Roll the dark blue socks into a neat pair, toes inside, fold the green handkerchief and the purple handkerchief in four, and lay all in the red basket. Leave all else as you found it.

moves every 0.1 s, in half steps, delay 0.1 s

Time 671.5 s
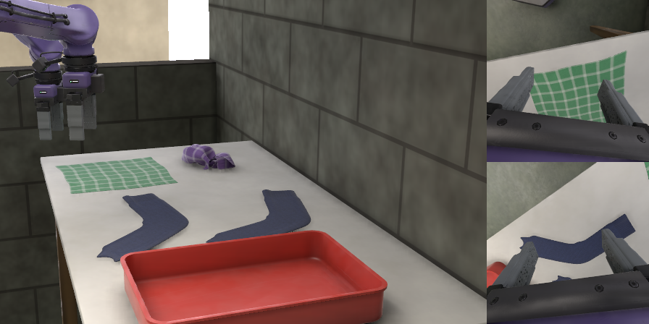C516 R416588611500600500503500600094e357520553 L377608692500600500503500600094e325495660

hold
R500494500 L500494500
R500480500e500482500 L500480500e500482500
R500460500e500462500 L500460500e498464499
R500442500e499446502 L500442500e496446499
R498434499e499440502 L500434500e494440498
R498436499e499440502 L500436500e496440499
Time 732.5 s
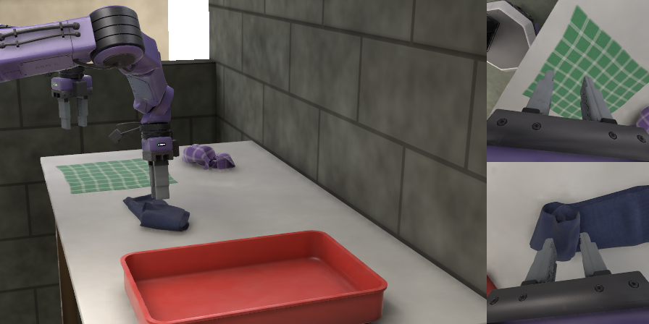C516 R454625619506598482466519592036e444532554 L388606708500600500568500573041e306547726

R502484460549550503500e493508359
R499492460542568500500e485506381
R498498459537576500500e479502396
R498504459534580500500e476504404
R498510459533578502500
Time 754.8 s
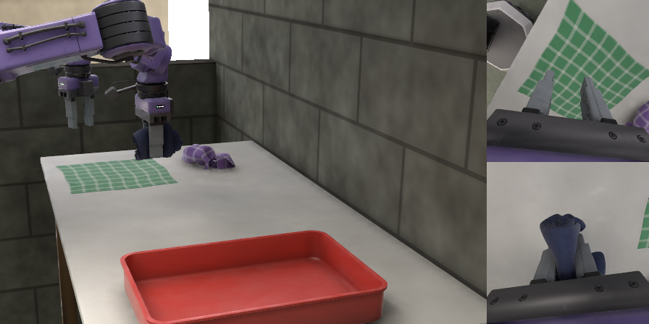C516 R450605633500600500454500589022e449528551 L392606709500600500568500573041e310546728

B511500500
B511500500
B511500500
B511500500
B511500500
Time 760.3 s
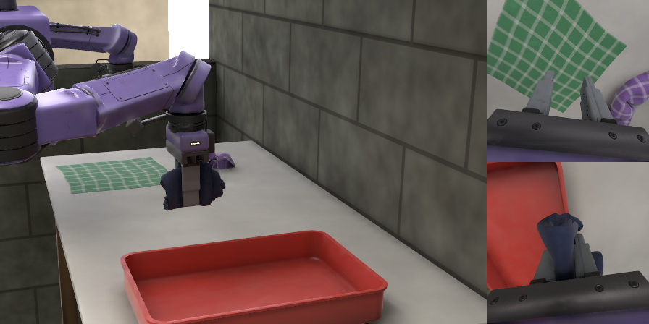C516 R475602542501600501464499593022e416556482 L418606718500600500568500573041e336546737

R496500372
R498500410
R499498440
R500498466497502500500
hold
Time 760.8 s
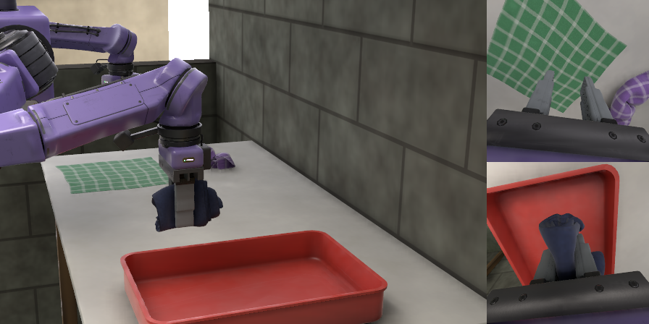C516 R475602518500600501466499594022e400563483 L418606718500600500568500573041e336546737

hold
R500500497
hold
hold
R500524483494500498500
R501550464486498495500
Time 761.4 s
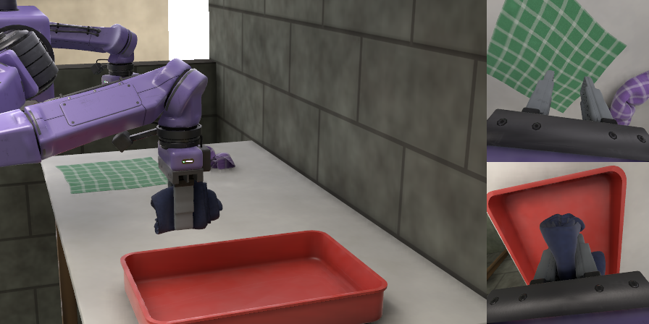C516 R475602516500600500467500594022e399563483 L418606718500600500568500573041e336546737

R502584440474496491500
R503604424467494488500
R510612414460494484500e460554525
R519608412456496483500e469548522
R524592419456496483492e482540519
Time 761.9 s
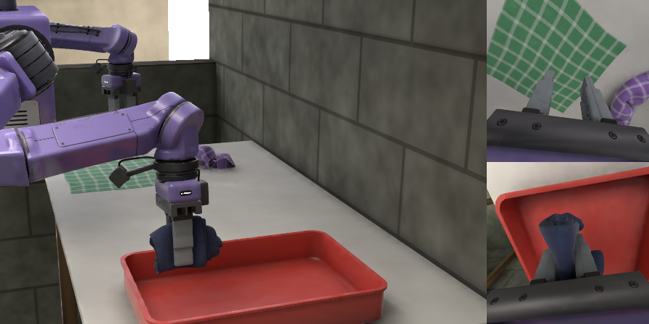C516 R475617505505599485465516592022e394568485 L418606718500600500568500573041e336546737

R525576427458498482500
R523560437462498485500
R519546450468498487500
R513530465477498491500
hold
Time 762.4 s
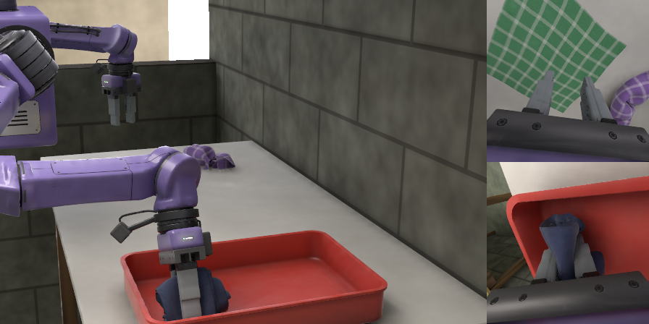C516 R480632492515591461467542584020e392573487 L418606718500600500568500573041e336546737

R503506492495500497500
hold
hold
hold
R500500500500500500530
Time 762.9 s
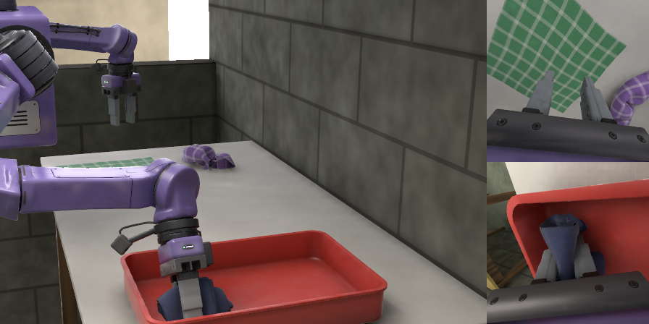C516 R480634489518588456467547582020e392573487 L418606718500600500568500573041e336546737

R498500499 L499500502
hold
R496498499
R495478507
R494450515e494500501 L501500498
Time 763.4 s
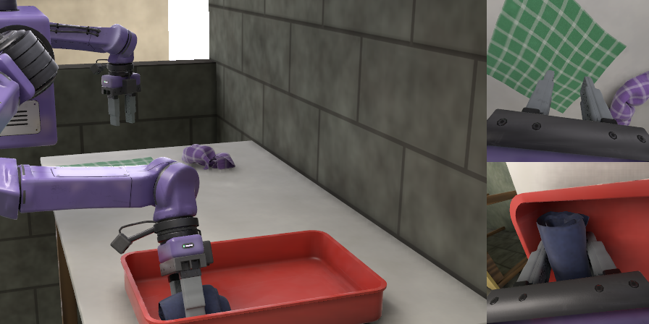C516 R480633489518588456467547582050e392573487 L418606718500600500568500573041e336546737

R491406530e496498499
R486374547e501492496 L500500500
R486364574502496501500e524478487 L495500504500504500500
R490374603505490506500e552460476 L490500507500508500500
R499412642510480510500e590444471 L483502513500514500500
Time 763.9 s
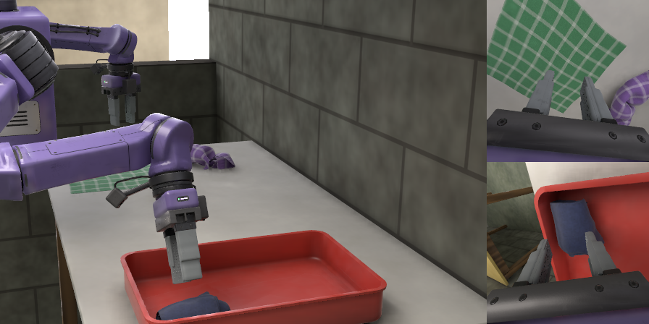C516 R478614497518588457467547582050e391572487 L418606718500600500569500572041e336546737

R505448671514472515500e624430471 L480504518500518500500
R509478693517468517500e654416480 L476504520500520500500
R510492702519466518500 L474504523500522500500
R511496705520466520500 L472504522500524500500
R509496703520466520500 L471504523500524500500
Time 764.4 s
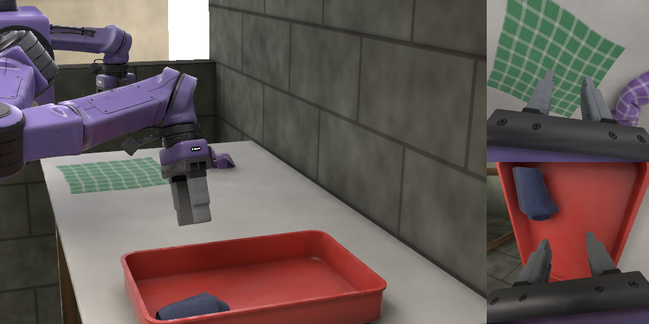C516 R480605530517593468449536578050e414559482 L413607722500600500577500564041e331547734

R509496703520466520500 L471504523500524500500
R509496703522466518500 L473504525500522500500
R510496706522466518500e655384623 L473504525500522500500
R508496708524466517500e635412641 L473504525500522500500
R502496710524466517500e617442646 L471504523500524500500
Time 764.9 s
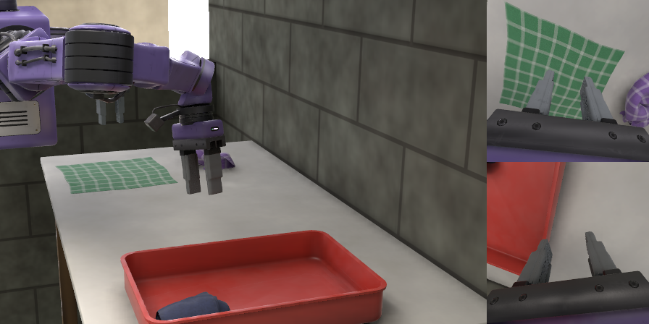C516 R482605568511598483429520568050e449534497 L408608726500600500586500551041e325549731

R492496711524464517500 L472504522500524500500
R474498708523460516500 L474504519500522500500
R456500702518456516500e570488653 L478504516500518500500
R431502692513452509500e556498658
R411506682508448506500e544504662 L493502507
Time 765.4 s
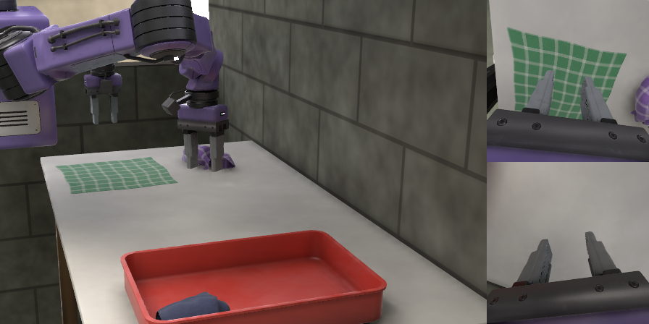C516 R478604607502600497413503549050e468524526 L403608730500600500593500538041e319550727

R394508672505446503500e529504666
R381510663503444502500e515510668
R374510658503444502500e499512669
R369510655503444500500e485518669
R369510655503444500500e469524670
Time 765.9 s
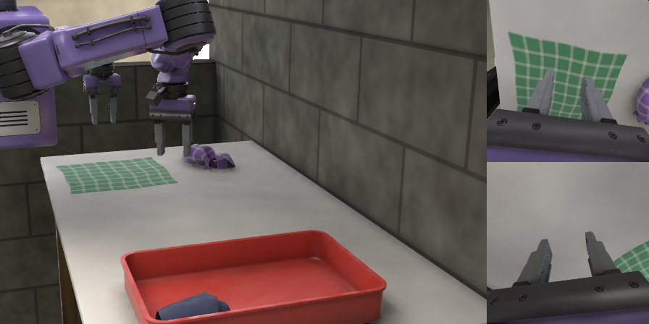C516 R458606639501600499401501516050e474525557 L403609731500600500593500537041e319551726

R368512654503444500500e454528667
R372512652502446501500e439536663
R375510647502448501500e428540652
R387508630502454501500e424542633
R405508609502460501500
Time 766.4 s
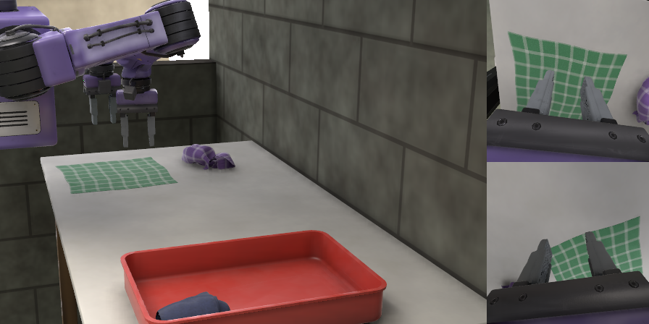C516 R434608667501600499402501480050e465530589 L403609731500600500593500537041e319551727

R431504579504472501500
R456504552504480501500
R476502530
hold
hold
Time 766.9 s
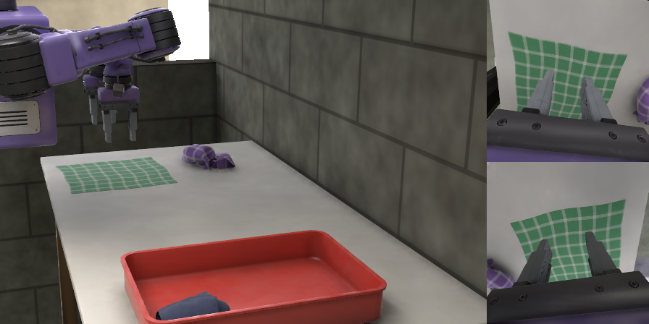C516 R423609680500600500407500464050e455535604 L402609731500600500593500537041e319551727

R497500500500500500500
hold
hold
R504524501500498500493 L502524501
R509550504 L503550502500498500500
R513582507500496500497e497550508 L504582505
